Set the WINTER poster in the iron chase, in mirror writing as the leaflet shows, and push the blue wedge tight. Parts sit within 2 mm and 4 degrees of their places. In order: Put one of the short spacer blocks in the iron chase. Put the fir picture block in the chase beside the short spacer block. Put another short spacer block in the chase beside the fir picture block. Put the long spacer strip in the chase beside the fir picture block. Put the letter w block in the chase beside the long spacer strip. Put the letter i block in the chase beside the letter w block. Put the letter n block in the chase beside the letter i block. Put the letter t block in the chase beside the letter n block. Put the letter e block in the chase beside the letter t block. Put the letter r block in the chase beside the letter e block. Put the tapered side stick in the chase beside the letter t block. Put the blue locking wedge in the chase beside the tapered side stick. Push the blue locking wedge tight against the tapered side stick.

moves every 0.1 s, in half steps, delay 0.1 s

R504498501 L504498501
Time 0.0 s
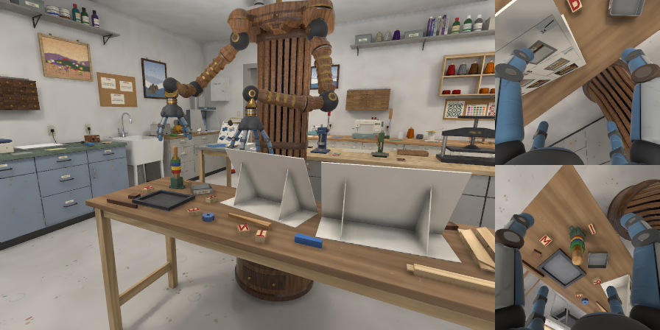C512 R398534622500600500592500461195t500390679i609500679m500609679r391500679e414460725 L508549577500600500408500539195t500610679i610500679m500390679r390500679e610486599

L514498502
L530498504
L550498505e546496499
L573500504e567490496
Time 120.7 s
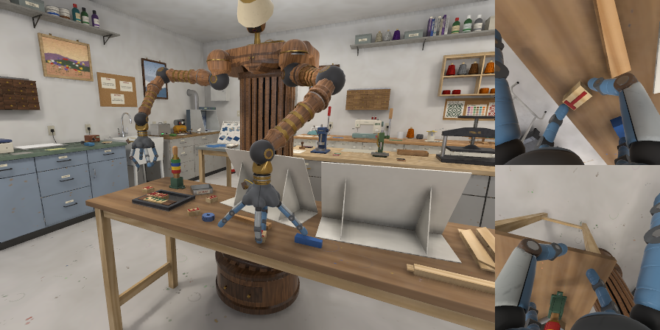C512 R343582651500600500586500551058t500461679i647500657m500539679r354500657e360438723 L515602458500600500522500598060t500540679i646500657m500460679r354500657e583470508

Lt500494500m500506500
Lt500497499i499500501m500504499r501500501
Lt500497498i495500504m500505498r504500504
Lt500496498i494500506m500506497r507500506
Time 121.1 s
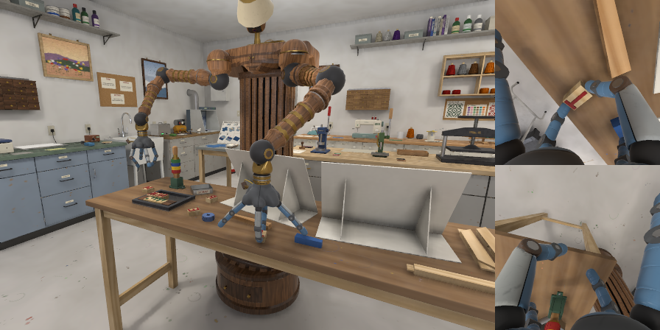C512 R342582651500600500586500551058t500461679i647500657m500539679r354500657e360438723 L515602458500600500522500598047t500533679i645500658m500466680r355500658e583470508

Li493500505m500505498
L502498500i494500505r503500502
Lr503500502
Li498500502r503500502
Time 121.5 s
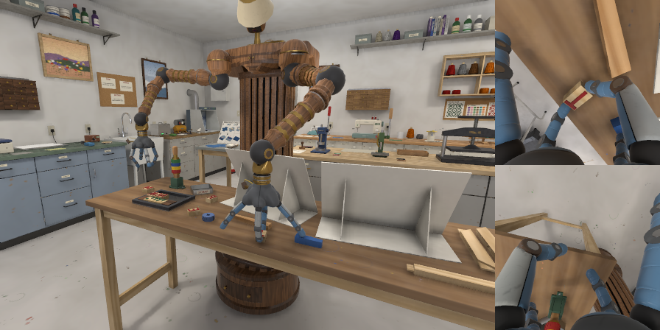C512 R343582651500600500586500551058t500461679i647500657m500539679r354500657e360438723 L515602458500600500522500598046t500533679i638500664m500467679r361500663e583470508

L502496500
L502476500
L501454504
L487436517e505452495
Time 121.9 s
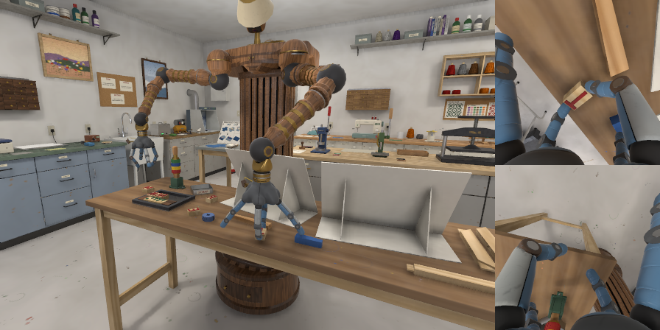C512 R342582650500600500586500551058t500461679i647500657m500539679r354500657e360438723 L515599458500600500522500598046t500533679i636500666m500467679r364500665e584469508

L466430537500502500500e495446495
L440452559500504500500e473464493
L418484578502506500500e452484494
L409500588502506500500e437498494
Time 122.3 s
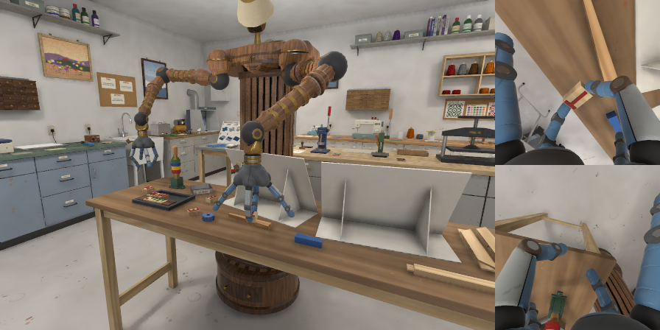C512 R343581651500600500586500551058t500461679i647500657m500539679r354500657e360438723 L508587465500600499523501597046t500533679i636500666m500467679r364500665e584458507

L410498586500506500500e433498495
L413498589502508500500e431504497
L413498589502508500500e428506500
L413496589500506500500e423510503
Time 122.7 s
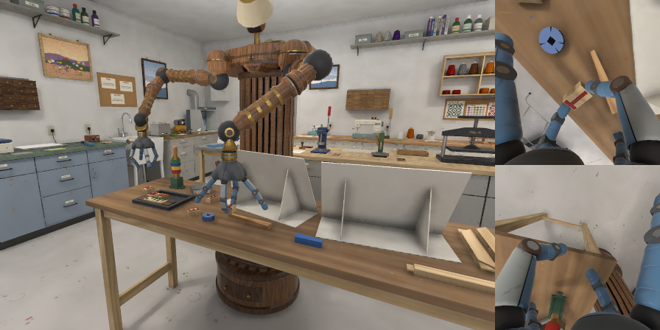C512 R342582651500600500586500551058t500461679i647500657m500539679r354500657e360438723 L487588484500600500528500596046t500533679i636500666m500467679r364500665e570457506

L413500589500506500500e420512506
L411500589501506502500e417514510
L412496587501508502500e414514513
L414498587500508500500e415516518
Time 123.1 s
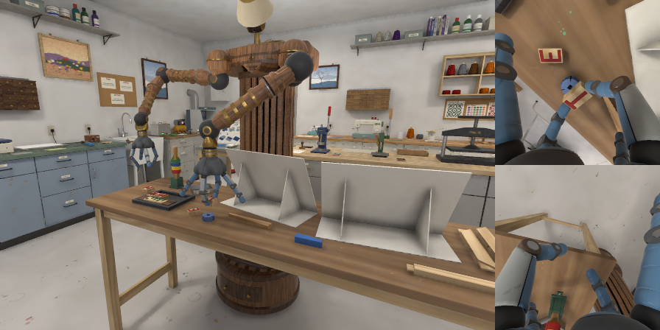C512 R342582651500600500586500551058t500461679i647500657m500539679r354500657e360437723 L466587504500600500532500595046t500533679i636500666m500467679r364500665e553458507

L413498589500506500500e412518523
L411496589500506502500e413516527
L413498589500506502500e409518533
L413500589501506502500e410520537
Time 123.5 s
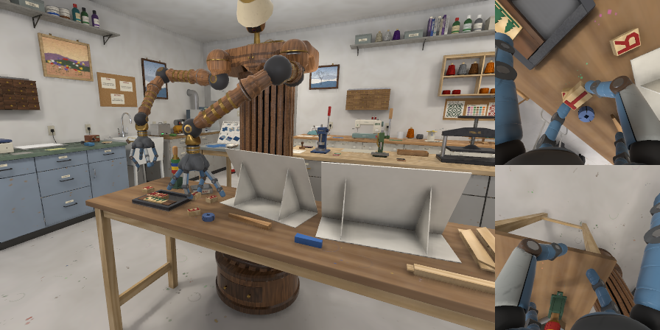C512 R342582651500600500586500551058t500461679i647500657m500539679r354500657e360437723 L443587525500600500538500593046t500533679i636500666m500467679r364500665e533460511

L412498587501508502500e409520543
L414496587500508500500e407520551
L416498588500506500500e410522555
L422498581500506502500e415520557
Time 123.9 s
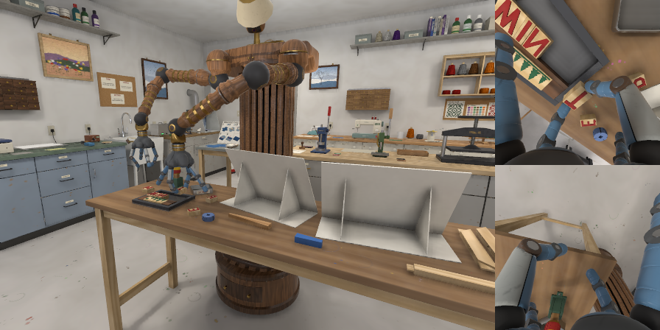C512 R342582651500600500586500551058t500461679i647500657m500539679r354500657e360437723 L423587544501600500543499591046t500533679i636500666m500467679r364500665e513464520

L433498570e433518551
L455506546499504504500e451520539
L477512525
L492508508
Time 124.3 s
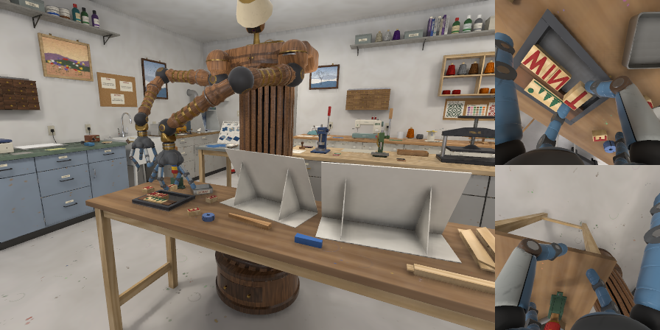C512 R342582651500600500586500551058t500461679i647500657m500539679r354500657e360437723 L410589557500600500545500589046t500533679i636500666m500467679r364500665e499467530

hold
L504498501
hold
L503502503
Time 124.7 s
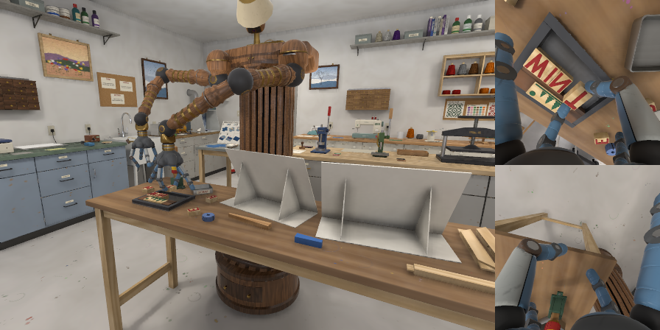C512 R343582650500600500586500551058t500461679i647500657m500539679r354500657e360437723 L409589558499600500546501589046t500533679i636500666m500467679r364500665e498469531

L505522503500502500500
L507544506500502498500
L507550504
L504540501e489528518
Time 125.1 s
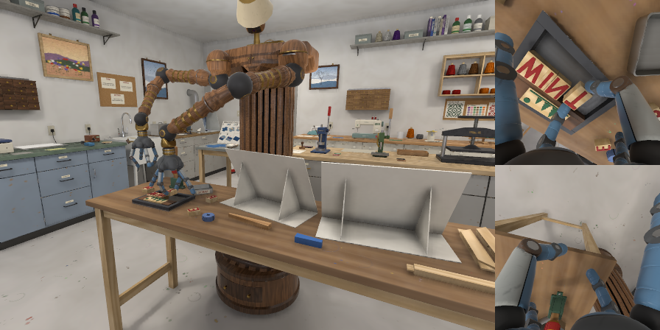C512 R342582651500600500586500551058t500461679i647500657m500539679r354500657e360437723 L409596559501600500546500589046t500533679i636500666m500467679r364500665e497473533

L499522504
L494508507t500497499m500504499
Lt500499500m500501500
Lt500501500m500499500
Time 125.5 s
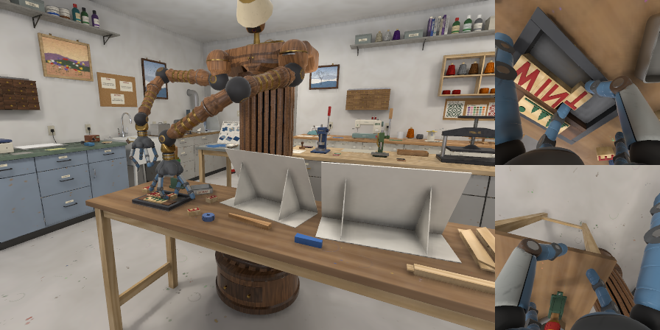C512 R342582651500600500586500551058t500461679i647500657m500539679r354500657e360437723 L408601559501600500546500589046t500533679i636500666m500467679r364500665e495476535

Lt500501500
L502498500t500502500m500498500
Lt500503500m500497500
Lt500504500i502500499m500496500r498500499
Li506500496r494500496
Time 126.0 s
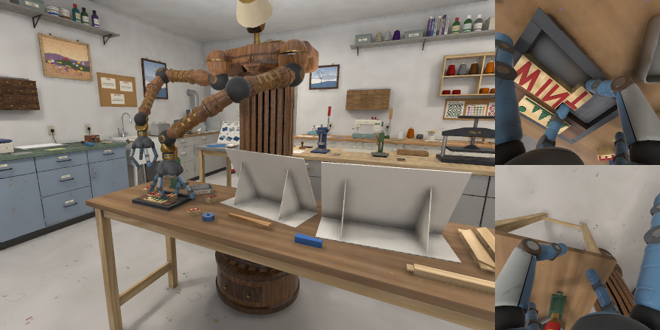C512 R343582651500600500586500551058t500461679i647500657m500539679r354500657e360437723 L408601559500600500546500589050t500535679i636500666m500465679r364500665e495477535

Lt500503500i507500494m501496500r493500495
Li506500495r494500495
Lt500503500i505500496m501496500
Lt500503500r498500498
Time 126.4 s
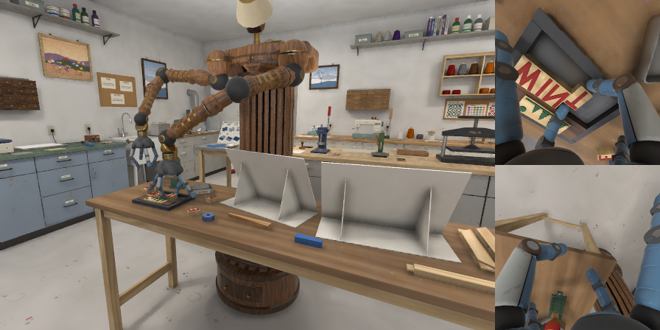C512 R342582651500600500586500551058t500461679i647500657m500539679r354500657e360437723 L408601559500600500546500589054t500537678i642500661m500463678r356500660e495476535

L504498501498500501500t500504501i503500497m500496501r498500498
L506494501493500504500i503500497m500496501
L508488502485500509500m500496501r497500497
L510486502481500512500i504500496m500499500
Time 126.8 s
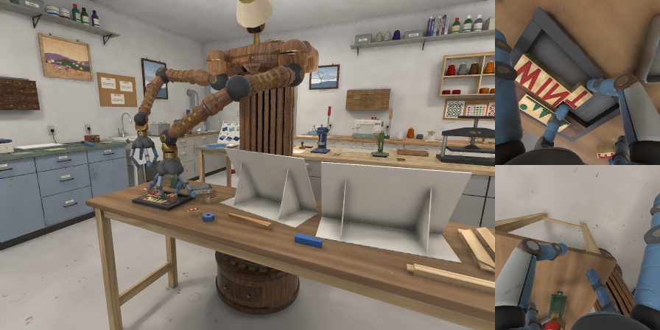C512 R342582651500600500586500551058t500461679i647500657m500539679r354500657e360437723 L408600559499600497546503589057t500538678i643500660m500461679r356500660e495475535

L508486500481500510500t500503501m500501500
L491490485488500505500m500502500e485486511
L477496469i503500497e486500513
L480498474t500498500e489508512
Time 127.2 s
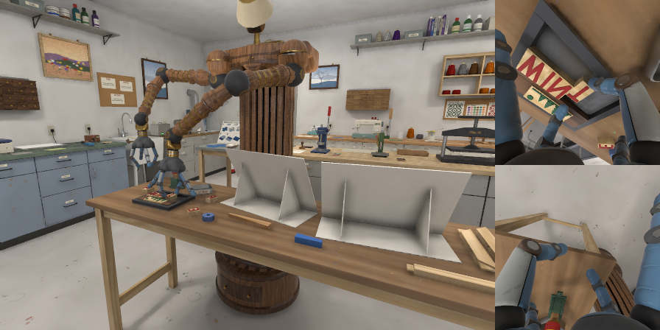C512 R343581651500600500586500551058t500461679i647500657m500539679r354500657e360437723 L407598556492599485546517587061t500541679i643500660m500460679r357500660e494470535

L491498487
L498496493i503500497
L500498494
L503498503
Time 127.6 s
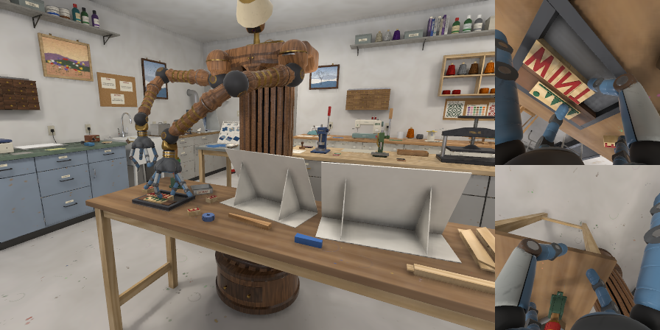C512 R342582650500600500586500551058t500461679i647500657m500539679r354500657e360437723 L405598553493599485546517587059t500539679i642500661m500461679r357500660e493470536

L507498512i503500497
L508498510
Li503500497
Li503500497
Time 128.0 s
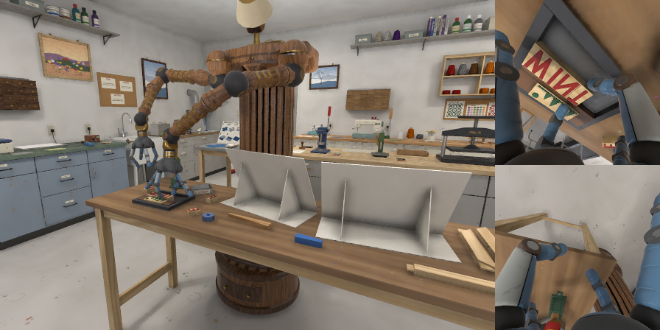C512 R342582651500600500586500551058t500461679i647500657m500539679r354500657e360437723 L405598554493599485546517587059t500539679i640500663m500461679r357500660e493471536

Li503500497
L504496501i507500494
L504478499505500497500
L505460495511500497500t500502499i508500493m500498500
L517450482512508495500i503500497e525476475
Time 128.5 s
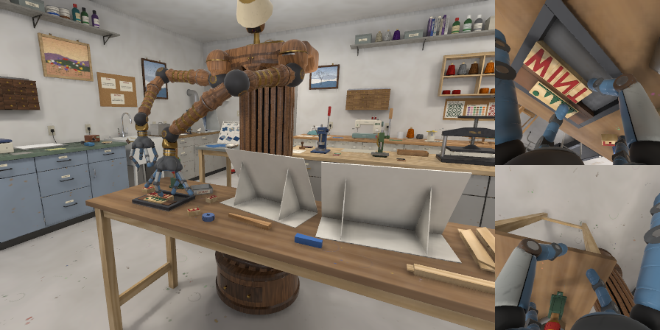C512 R342582651500600500586500551058t500461679i647500657m500539679r354500657e360437723 L406595554494599487546514588059t500539679i644500659m500461679r357500660e494470535

L534452465510520494500t500502500e533470467
L556466442507528496500e551478455
L575486424505532497500e573488446
L582494413505534497500e577492449
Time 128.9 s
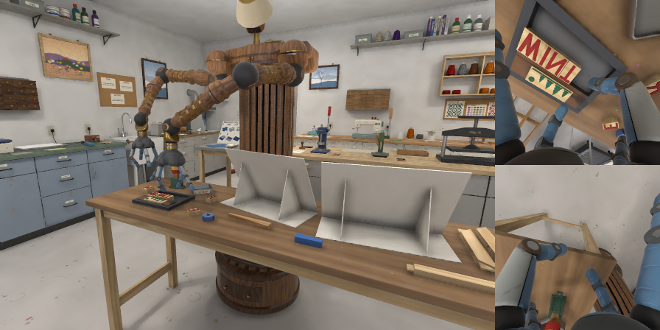C512 R342582651500600500586500551058t500461679i647500657m500539679r354500657e360437723 L413587547496600494557508582063t500542679i646500658m500459679r357500660e503464526

L582496413503534495500e570494458
L581496415503534495500e567496463
L578496419503534495500e568496468
L570494427503530497500e560498474
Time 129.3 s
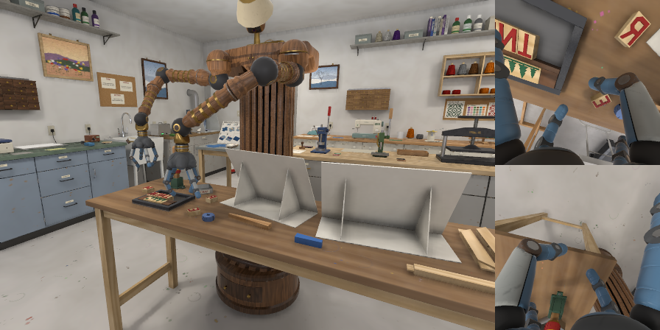C512 R343582650500600500586500551058t500461679i647500657m500539679r354500657e360437723 L433586526497600498579503561063t500542679i646500657m500459679r357500660e521461516

L561496439501524496500e544500482
L545498454501518496500e532500489
L530498471500512498500
L516498487500506498500
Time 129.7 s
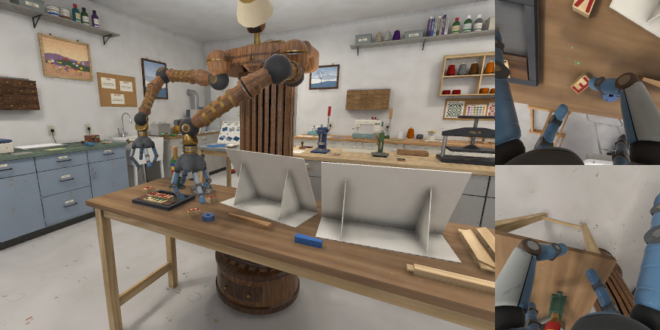C512 R343582651500600500586500551058t500461679i647500657m500539679r354500657e360437723 L444586514499600500589501546063t500542679i646500657m500459679r357500660e533459511

hold
hold
L504520501t500499500m500501500r497500498
L506544500498500500500r496500496
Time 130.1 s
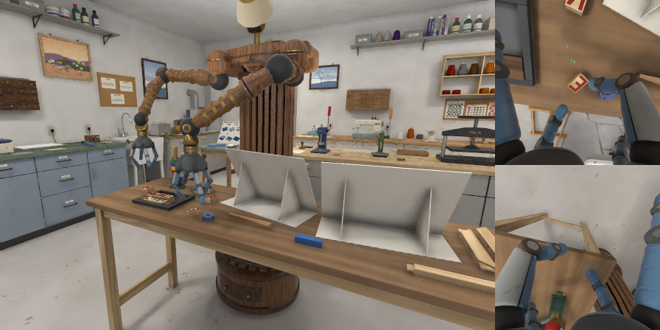C512 R342582651500600500586500551058t500461679i647500657m500539679r354500657e360437723 L445586513500600500589500545063t500542679i646500657m500459679r357500660e535460511

L506554501t500499500r498500498e479538511
L502552500e481536512
L502546500e485536511
L504538501
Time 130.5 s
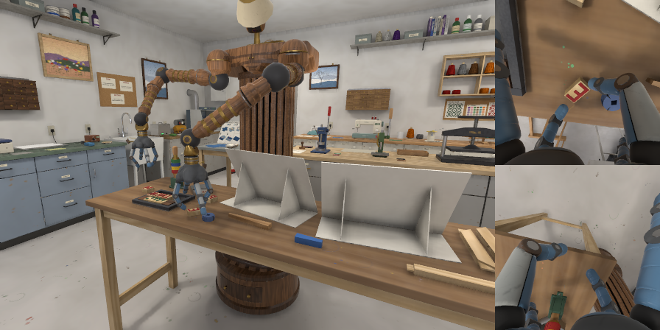C512 R342582650500600500586500551058t500461679i647500657m500539679r354500657e360437723 L446597513500600500589500545061t500540679i646500657m500460679r354500657e532467512

L504518501
L502504500
hold
Lt500497500m500503500
Lt500495500m500505500
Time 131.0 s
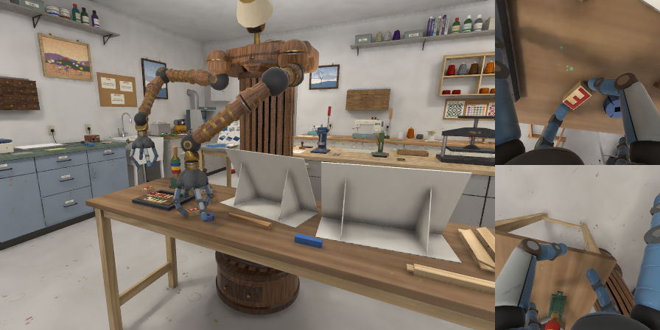C512 R343582651500600500586500551058t500461679i647500657m500539679r354500657e360437723 L446602513500600500589500545061t500540679i646500657m500460679r354500657e531471513

Lt500495500
Lt500495500m500505500
Lt500495500m500505500
Lt500498500m500502500
